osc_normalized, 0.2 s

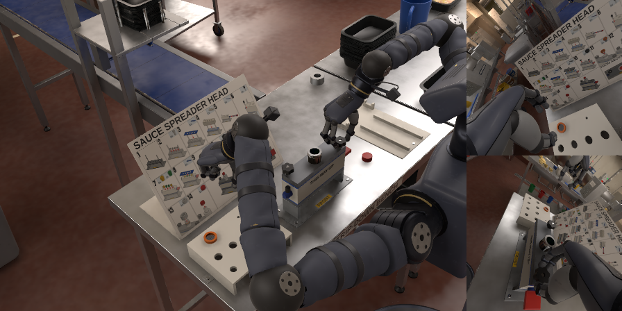R 375 -21 168, -1 0 -100, 41 91 0, 26, tips 15 27 124, 23 67 125, 6 68 124, -10 42 56, -22 41 51. L 462 340 248, 0 0 -100, -100 -8 0, 44, tips 15 -17 124, 24 -76 125, 6 -76 125, -10 -40 66, -22 -39 59. Base. Camera -195 908 1070, 55 -51 -66, -73 -68 -9

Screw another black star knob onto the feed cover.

[0.000, 0.000, 0.000, -0.016, 0.005, -0.377, 0.80, 0.009, 0.069, -0.035, -0.001, -0.035, -0.014, -0.002, -0.033, -0.013, 0.003, 0.010, -0.004, 0.000, 0.000, 0.000, 0.000, 0.000, 0.000, 0.000, 0.000, 0.000, 0.07, 0.000, 0.000, 0.000, 0.000, 0.000, 0.000, 0.000, 0.000, 0.000, 0.000, 0.000, 0.000, 0.000, 0.000, 0.000, 0.000, 0.000, 0.000]
